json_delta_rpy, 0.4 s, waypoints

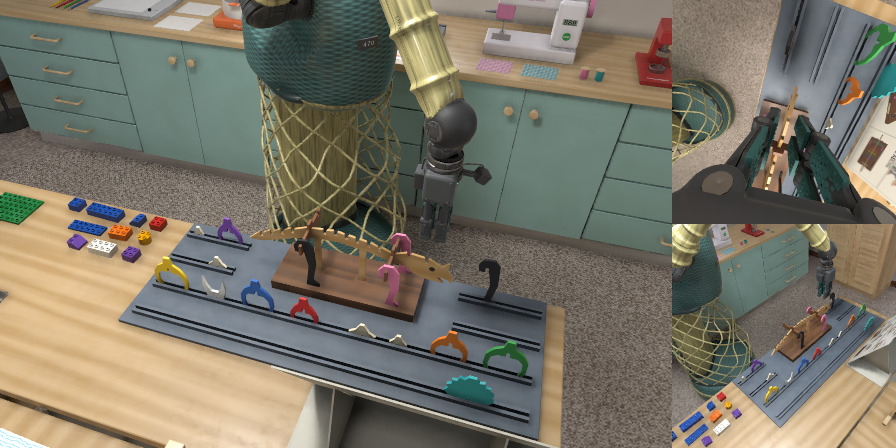R 763 -159 216, 0 0 -100, 71 -71 0, 22. Base. Camera 1408 -691 935, -68 33 -66, 45 89 -1

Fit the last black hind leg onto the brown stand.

{"arm": {"position": {"x": 60.6, "y": 96.3, "z": -34.1}, "rotation": {"roll": 0.3, "pitch": -0.3, "yaw": 0.1}}}
